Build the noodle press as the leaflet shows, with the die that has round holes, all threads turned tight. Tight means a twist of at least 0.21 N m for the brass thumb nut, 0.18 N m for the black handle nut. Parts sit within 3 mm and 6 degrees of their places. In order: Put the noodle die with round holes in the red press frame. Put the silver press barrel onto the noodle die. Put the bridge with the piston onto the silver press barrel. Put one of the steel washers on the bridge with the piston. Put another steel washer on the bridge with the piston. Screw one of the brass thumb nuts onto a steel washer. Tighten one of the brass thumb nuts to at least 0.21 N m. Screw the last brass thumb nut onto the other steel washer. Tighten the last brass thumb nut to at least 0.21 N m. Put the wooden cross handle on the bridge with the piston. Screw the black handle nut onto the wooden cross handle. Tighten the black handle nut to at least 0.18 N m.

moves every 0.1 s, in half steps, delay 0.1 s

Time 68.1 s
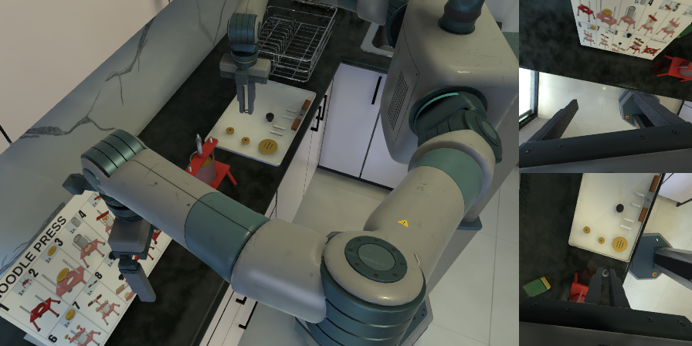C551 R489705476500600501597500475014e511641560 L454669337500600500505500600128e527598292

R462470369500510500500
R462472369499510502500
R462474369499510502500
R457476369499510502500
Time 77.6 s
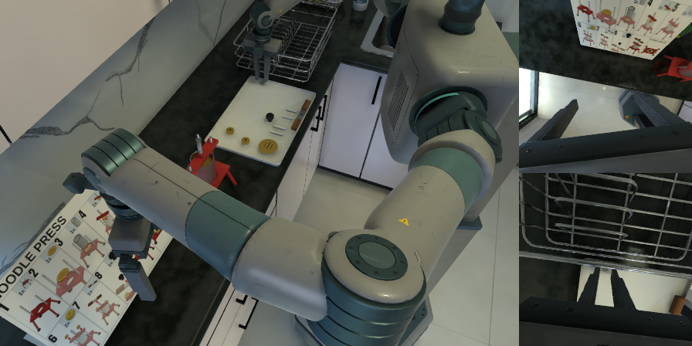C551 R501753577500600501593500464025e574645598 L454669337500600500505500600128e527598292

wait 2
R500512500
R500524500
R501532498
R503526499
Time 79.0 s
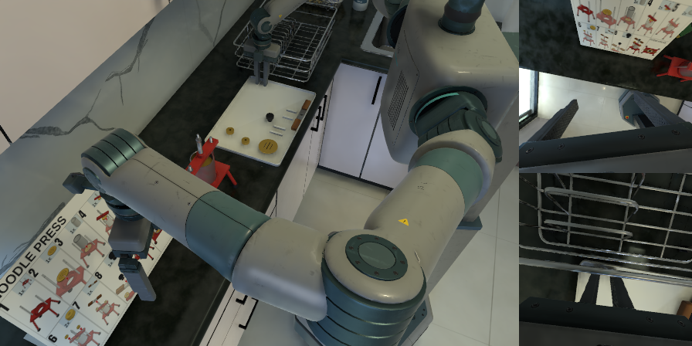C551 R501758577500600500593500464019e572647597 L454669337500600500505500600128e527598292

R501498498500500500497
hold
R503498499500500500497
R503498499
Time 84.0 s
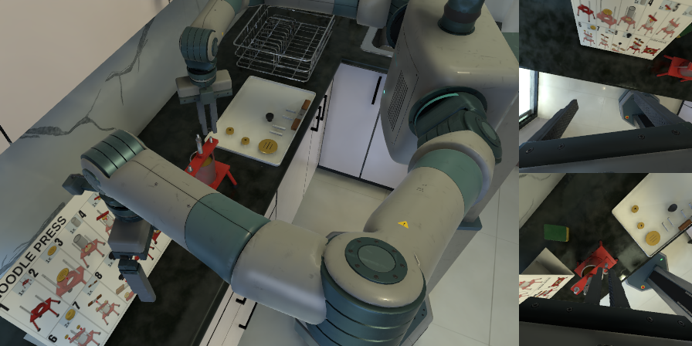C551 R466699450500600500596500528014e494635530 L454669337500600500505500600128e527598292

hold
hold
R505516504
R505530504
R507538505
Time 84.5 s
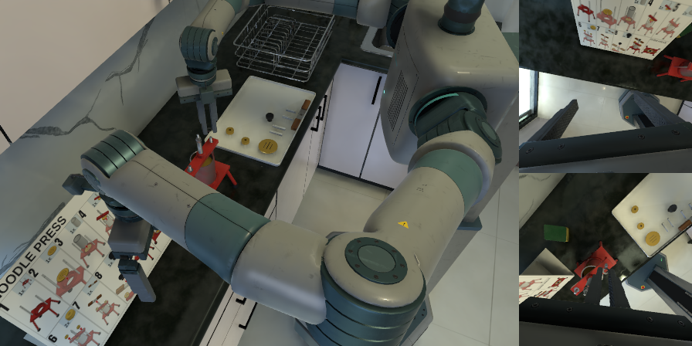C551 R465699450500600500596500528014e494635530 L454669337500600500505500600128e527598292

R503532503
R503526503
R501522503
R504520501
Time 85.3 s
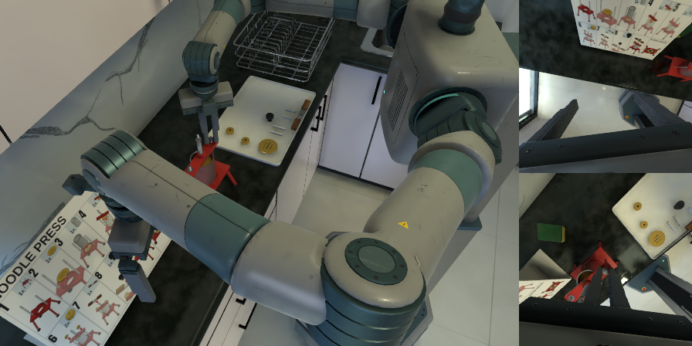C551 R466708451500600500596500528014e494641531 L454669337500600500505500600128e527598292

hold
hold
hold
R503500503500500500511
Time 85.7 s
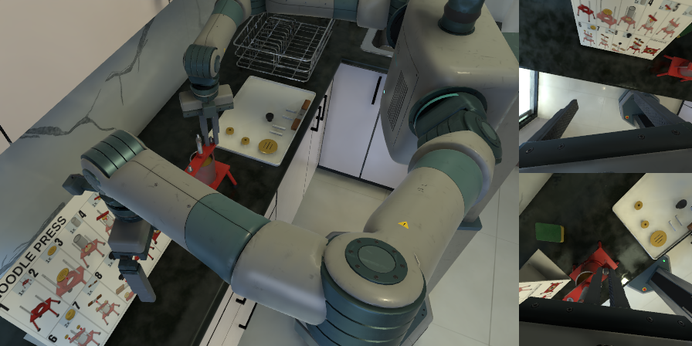C551 R466710451500600500596500528014e494642531 L454669337500600500505500600128e527598292

hold
hold
hold
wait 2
R502480501498500499517
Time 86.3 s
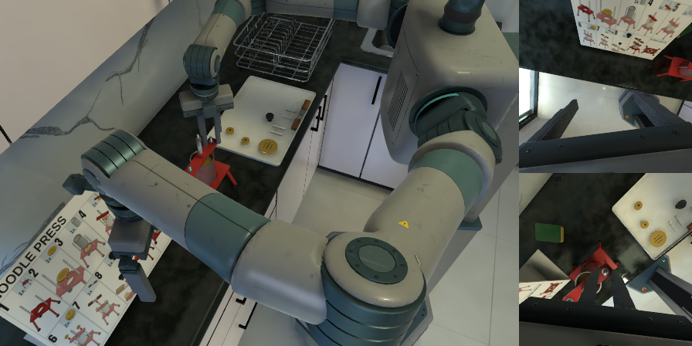C551 R466710451500600500596500528025e494642531 L454669337500600500505500600128e527598292

R503462503
R503444514500494500500
R506444528500488500500
R510460551500476500500
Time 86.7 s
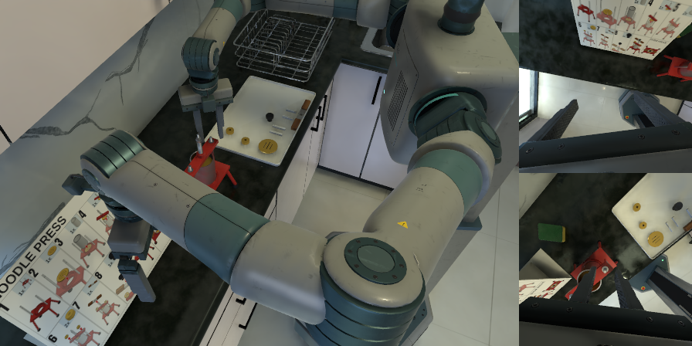C551 R466704452500600500595500530042e495638533 L454669337500600500505500600128e527598292

R513484572500466500500
R515516592500454500500
R516540605500444500500
R519562611500440500500
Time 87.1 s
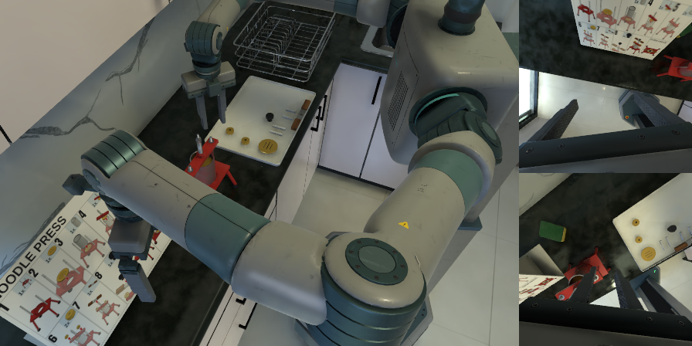C551 R468704465500600500586500551042e500639544 L454669337500600500505500600128e527598292

R519572611500440500500
R518580608500442500500
R517584604502444501500
R516590601502446501500e557534563
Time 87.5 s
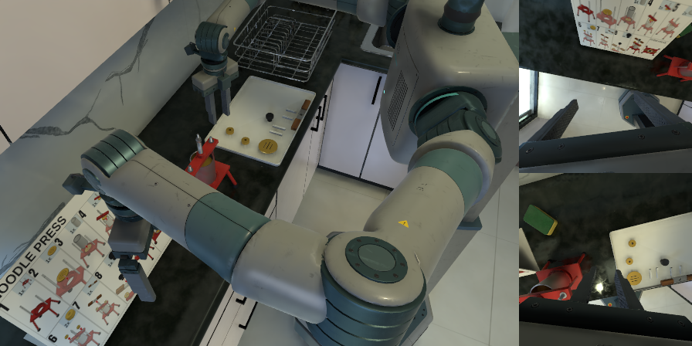C551 R470715481500600499567500574042e508643555 L454669337500600500505500600128e527598292

R516594596502446501500e553528555
R515596592500448500500e555534552
R514598589500450500500e550532543
R515600581500456500500e546538535
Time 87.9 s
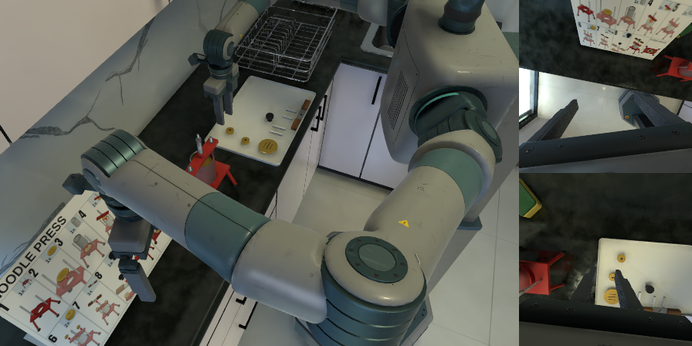C551 R472733498500600500538500592042e519650568 L454669337500600500505500600128e527598292

R511596571500462500500
R510582551499472502500
R506562533501482503500
R505538515501490503500
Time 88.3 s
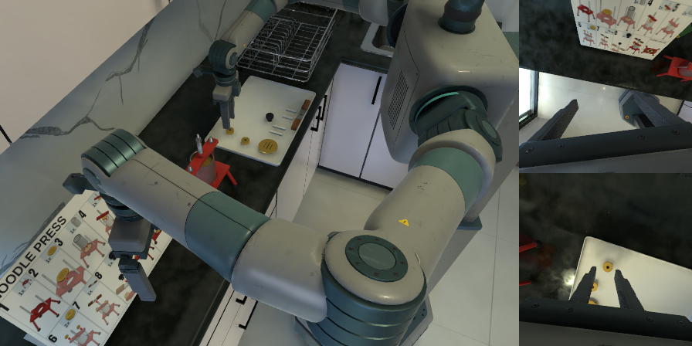C551 R473747508500600499521500598042e525655572 L454669337500600500505500600128e527598292

hold
hold
hold
R502498501
hold
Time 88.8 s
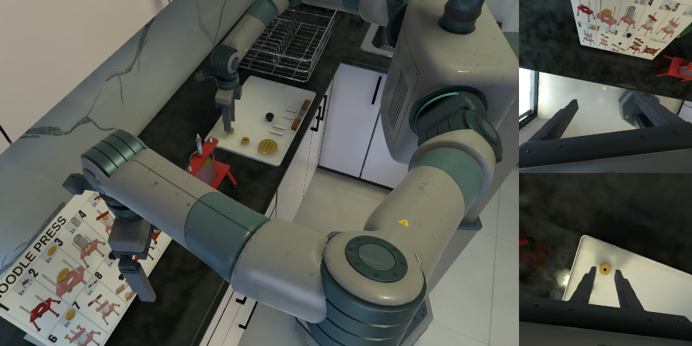C551 R473750509500600500519500598042e525656572 L454669337500600500505500600128e527598292

hold
hold
R501498498
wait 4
R502516501
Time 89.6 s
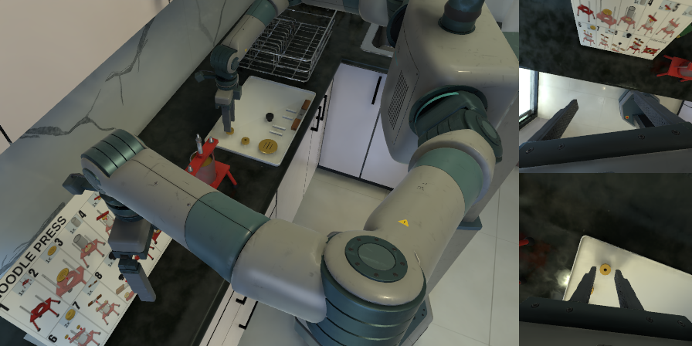C551 R473749508500600500519500598042e525656571 L454669337500600500505500600128e527598292

R502532501
R502544501
R503542499
R502528501
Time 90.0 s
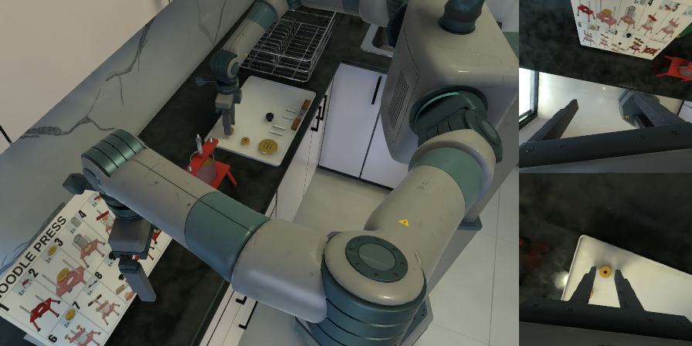C551 R473754508500600500519500598042e525659571 L454669337500600500505500600128e527598292

R502514501500500500500
hold
hold
hold
R502498501500500500496
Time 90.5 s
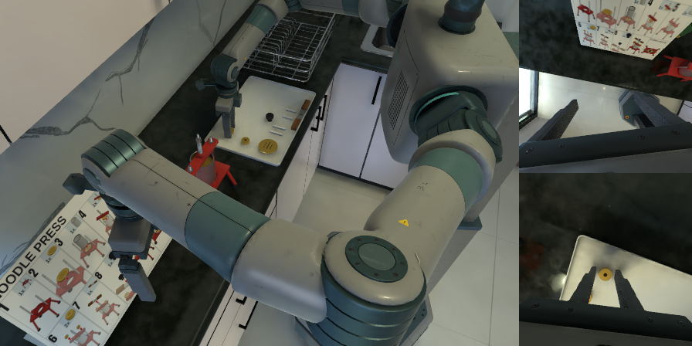C551 R473757508500600500519500598042e525660570 L454669337500600500505500600128e527598292

hold
R502498501500500500496
hold
R502498501500500500496
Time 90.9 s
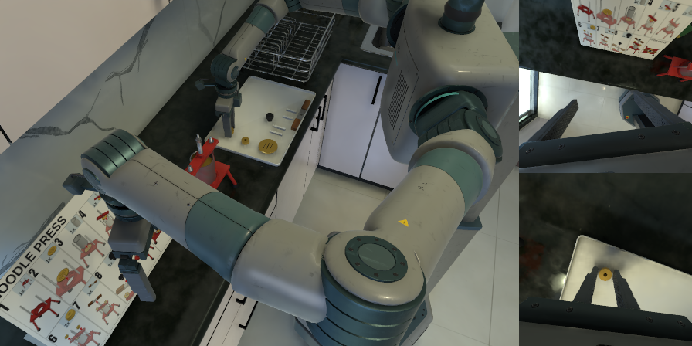C551 R473757508500600500519500598035e525660570 L454669337500600500505500600128e527598292

hold
R503498499500500500496
hold
R502498501500500500496
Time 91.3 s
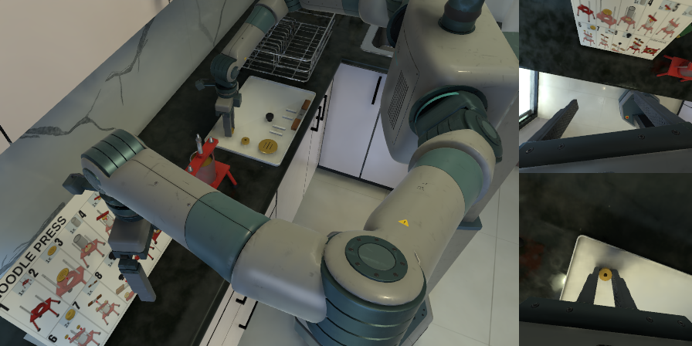C551 R473757508500600500519500598028e525660570 L454669337500600500505500600128e527598292

hold
R502498501
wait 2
R503480499
R503458499
R500424489499494502500
R499400476500488500500
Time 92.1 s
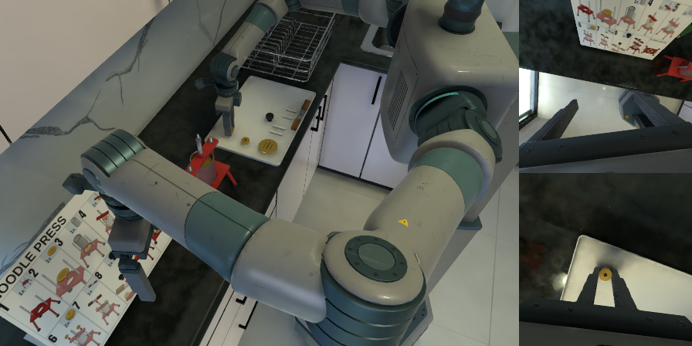C551 R473754508500600500519500598028e525658571 L454669337500600500505500600128e527598292

R495382457500480500500
R495376442501472498500e459444478
R492378428500462500500e449440465
R490382421500456500500
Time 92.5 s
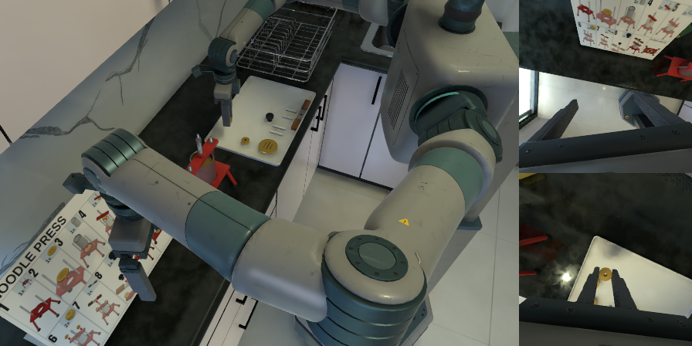C551 R472738503500600500510500600028e522652570 L454669337500600500505500600128e527598292

R490388412500452500500
R489392408501448498500
R489396403501446498500
R488400399500442500500
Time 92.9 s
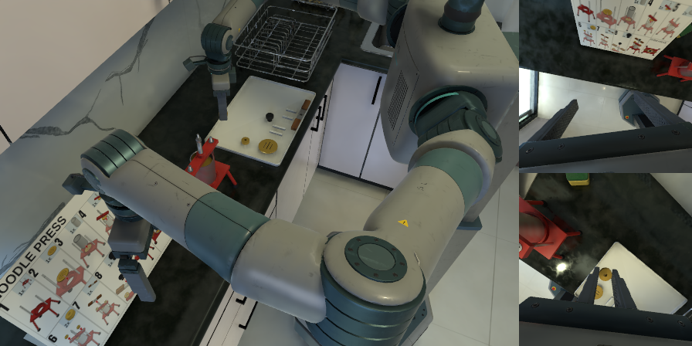C551 R470719489499600500483500599028e513642562 L454669337500600500505500600128e527598292

R486404393500440500500
R487410392500438500500
R486418389500436500500
R488432390498436499500
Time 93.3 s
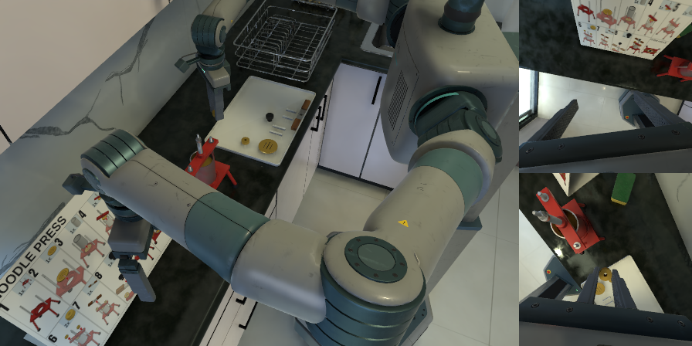C551 R468703472500600500452500588028e503634549 L454669337500600500505500600128e527598292

R489456403498442499500
R492480422498454499500
R496506451499470502500
R500522474499484502500e490508477
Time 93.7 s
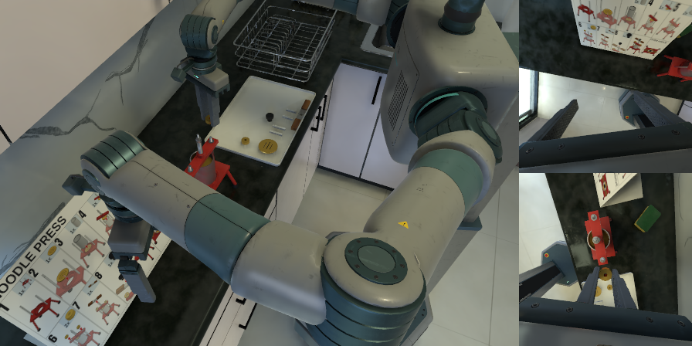C551 R466695455501600500425500567028e495630535 L454669337500600500505500600128e527598292

R501522492
hold
hold
hold
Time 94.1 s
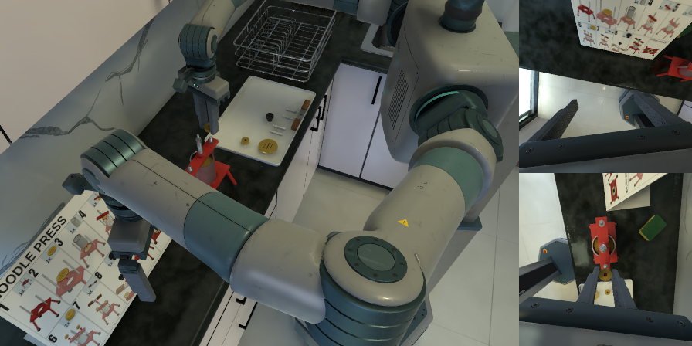C551 R465698451500600500421500561028e494630532 L454669337500600500505500600128e527597292

hold
R501510503500488500500
R501522503500476500500
R503530503500476500500
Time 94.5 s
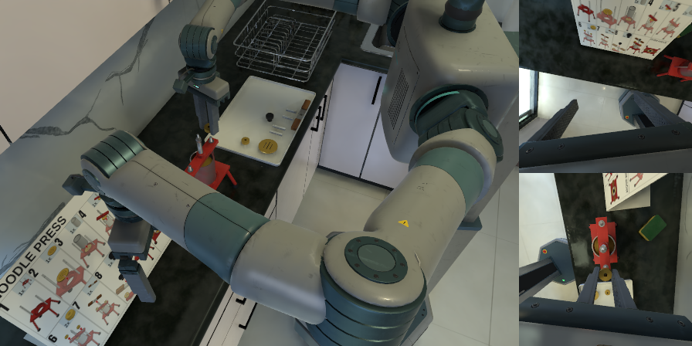C551 R465698451500600500420500560028e494631531 L454669337500600500505500600128e527597292

R503530503500484500500
R503524503
R501520503
R502518501499498502500
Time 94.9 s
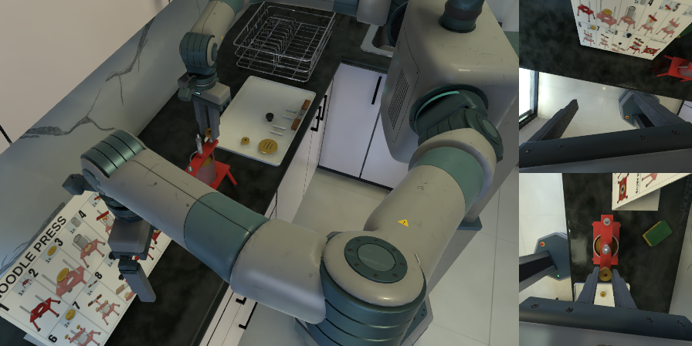C551 R465703451500600500414500551028e494634531 L454669337500600500505500600128e527597292

R502516501
R504516501
R503516503
hold
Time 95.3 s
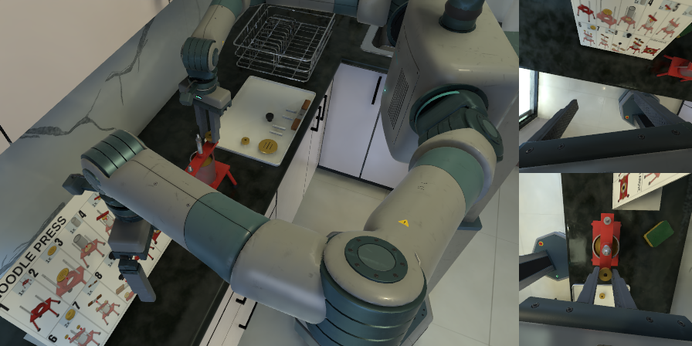C551 R465707451500600500414500550028e494635531 L454669337500600500505500600128e527597292

R502506501
hold
hold
hold
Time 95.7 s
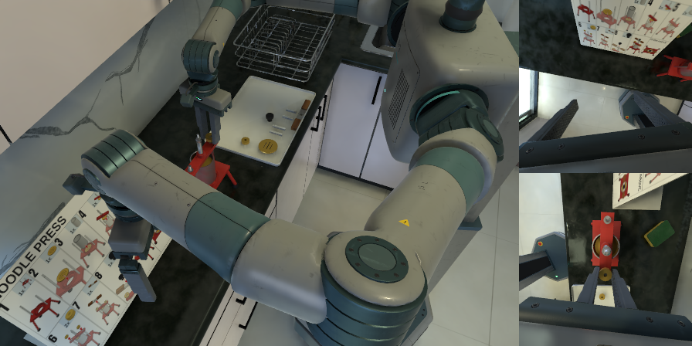C551 R465708451500600500414500550028e494636531 L454669337500600500505500600128e527597292

R502502501500546500490
R502504501498594499500
R501504503498632499500
R501504503498644499500
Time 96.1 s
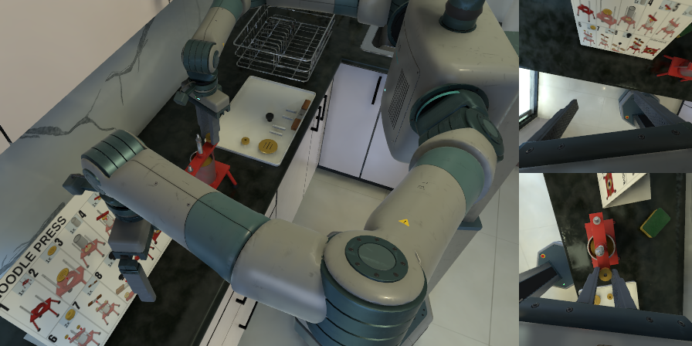C551 R465708452500600500432500573028e494637531 L454669337500600500505500600128e527597292

R501504503498646499500
R502504501498648499500
R502504501498648499500e499506497
R502504501498650499500
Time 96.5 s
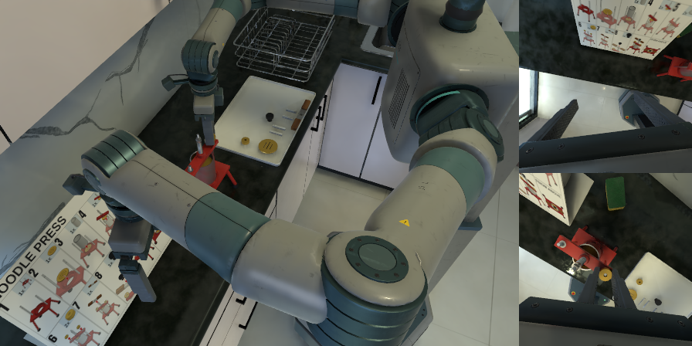C551 R465708452500600500507500600028e494638531 L454669337500600500505500600128e527597292

R502504501498648499500
R502504501500648500500
R502504501499648502500
R502504501499648502500
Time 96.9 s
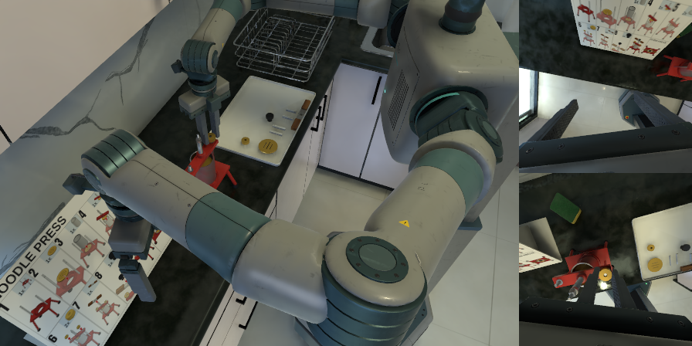C551 R465708452500600501579499562028e494639531 L454669337500600500505500600128e527598292

R502504501499650502500
R502504501497648501500
R502504501499648502500
R502504501499648502500
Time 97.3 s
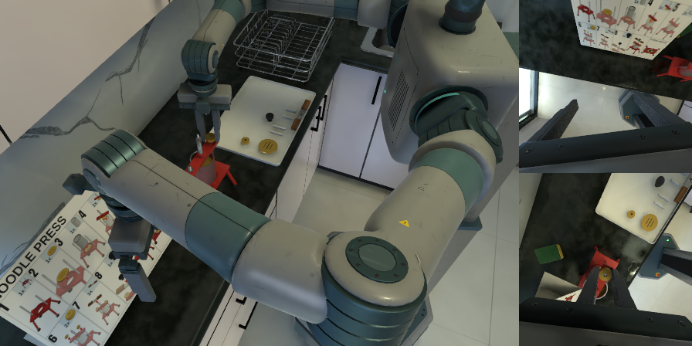C551 R465708452500600500596500473028e495641532 L454669337500600500505500600128e527598292

R502504501499648502500
R502504501499650502500
R502504501499650502500
R502504501500650500500
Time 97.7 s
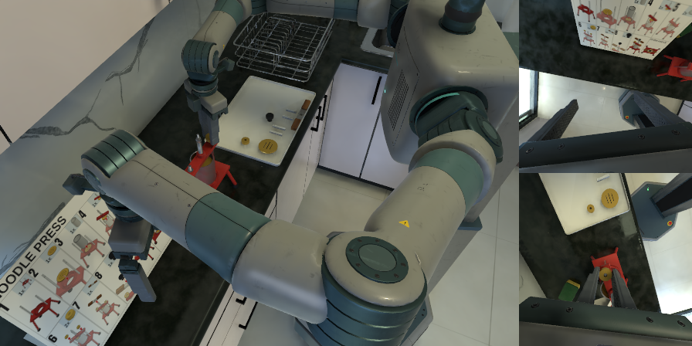C551 R465708452500600500545500410028e495643531 L454669337500600500505500600128e527598292

R502504501500648500500
R502504501500648500500
R502504501500648500500
R502504501500648500500e501512496
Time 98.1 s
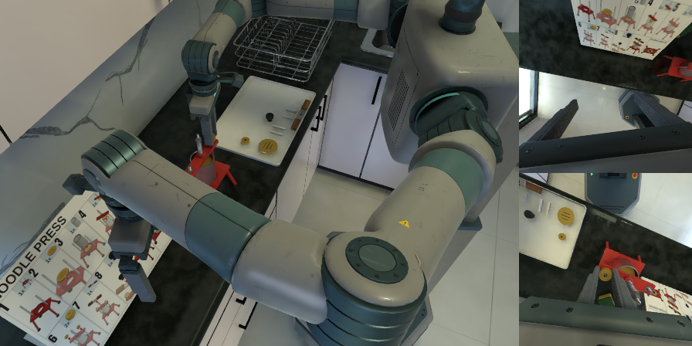C551 R465708452500600500464500407028e495646531 L454669337500600500505500600128e527598292

R502504501500648500500
R502504501500648500500
R502504501500648500500
R502504501500616500500
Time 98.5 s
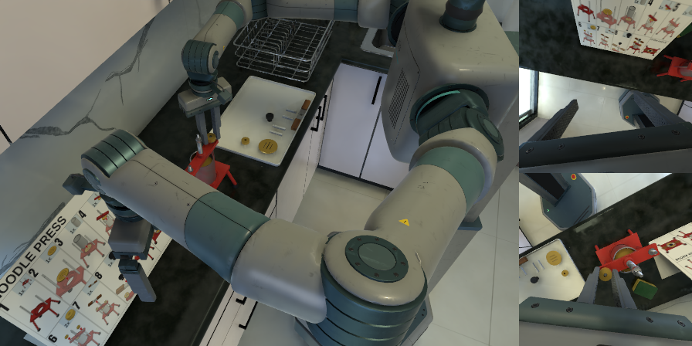C551 R465708451500600500407500464028e495647531 L454669337500600500505500600128e527597292

R502504501500570500500
hold
hold
hold
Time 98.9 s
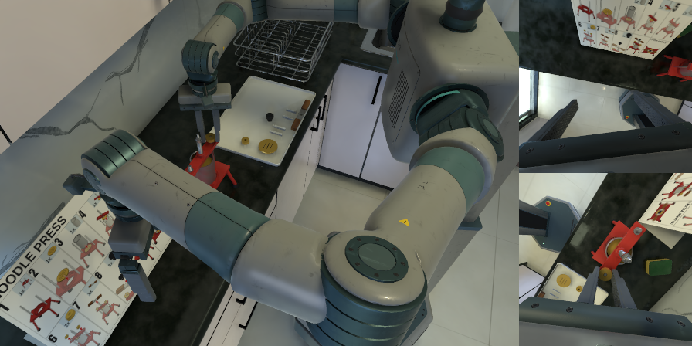C551 R465708451500600500400500494028e495648531 L454669337500600500505500600128e527597292

hold
R502504501499502502510
R502504501499500502506
hold
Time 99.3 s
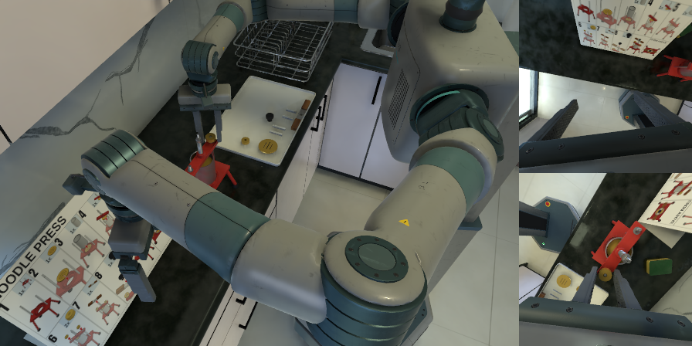C551 R465709451500600500400500494033e495649531 L454669337500600500505500600128e527597292

R504498501500500500500
R503496503500486500500
R503494503500444500500
R503492503500400500500
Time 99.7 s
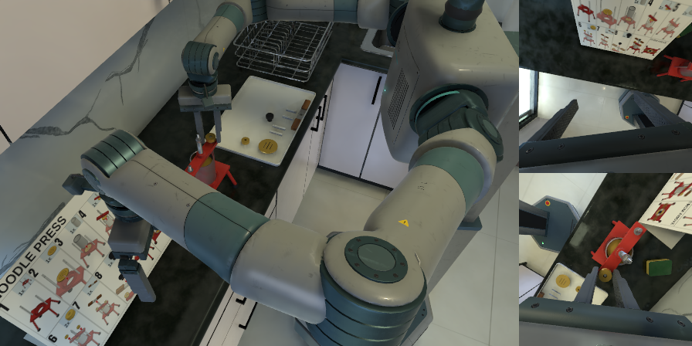C551 R465709451500600500400500490034e495649531 L454669337500600500505500600128e527597292

R503494503500368500500
R504494501500356500500
R501496503500352500500
R503498503500352500500
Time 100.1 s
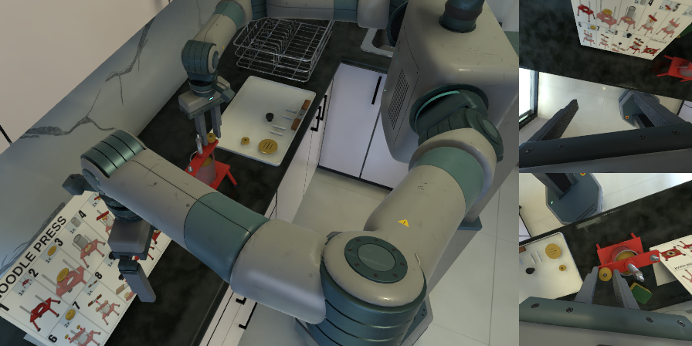C551 R465708451500600500431500427034e495647531 L454669337500600500505500600128e527597292

R503500503500352500500
R503498503500352500500
R501498503500350500500
R501498503500350500500
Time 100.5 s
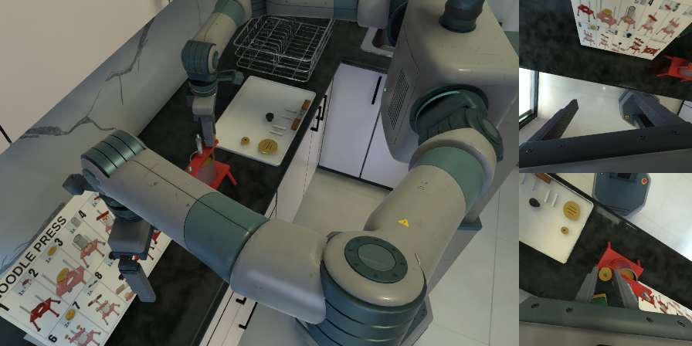C551 R465708452500600501519501402034e495644531 L454669337500600500505500600128e527597292

R501498503498350499500
R502498501498352499500
R502498501498352499500e498486499
R504498501500352500500
